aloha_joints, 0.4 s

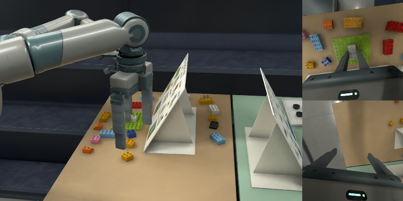R joints 111 5 -97 56 -70 97 -129, 713 -5 1131, 0 0 -100, 0 100 0, 128. L joints 62 97 -78 120 85 -74 43, 364 569 856, 0 0 -100, -33 94 0, 31. Torso joints 678. Base. Camera 1147 -775 1604, -41 82 -40, 90 44 -2
[1.080, 1.701, -1.363, 2.103, 1.476, -1.297, 0.755, 0.25, 1.929, 0.088, -1.699, 0.972, -1.224, 1.693, -2.259, 1.00, 0.678, 0.000, 0.000, 0.000]

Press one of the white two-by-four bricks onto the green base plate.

[1.096, 1.712, -1.334, 2.107, 1.504, -1.336, 0.748, 0.21, 1.929, 0.089, -1.699, 0.974, -1.224, 1.692, -2.258, 1.00, 0.678, 0.000, 0.000, 0.000]
